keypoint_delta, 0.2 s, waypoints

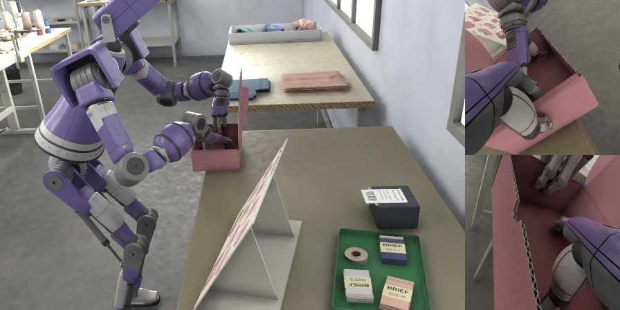R -110 782 1624, 2 100 1, 61 -3 79, 96, tips 15 -37 105, 21 130 107, 4 131 108, -13 131 104. L -96 729 1771, 0 100 -8, 7 8 99, 7, tips 14 -34 124, 23 -55 124, 6 -55 123, -10 -45 57. Base. Camera 1579, -2 43 90, 100 5 0

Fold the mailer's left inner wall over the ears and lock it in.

R499512500494496496494503496t502504503i500500500m501489507r500500500 L503499522495497457497492471t503470486i498511496m500508496r500501500 B500500500
